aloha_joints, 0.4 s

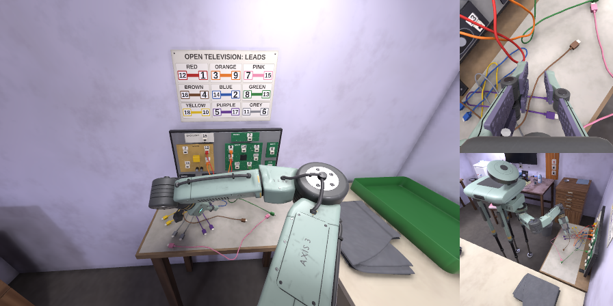R joints 43 109 -87 130 71 -105 142, 691 40 116, 54 -43 -73, -78 -58 -23, 22. Torso joints 607. Base. Head -3 27. Camera 247 -5 566, 89 -5 -45, -5 -100 0
[0.756, 1.899, -1.513, 2.263, 1.231, -1.838, 2.475, 0.18, 0.607, 0.000, 0.000, 0.000, -0.054, 0.470]

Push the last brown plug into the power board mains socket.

[0.782, 1.909, -1.656, 2.033, 1.391, -1.933, 2.779, 0.18, 0.607, 0.000, 0.000, 0.000, -0.054, 0.470]
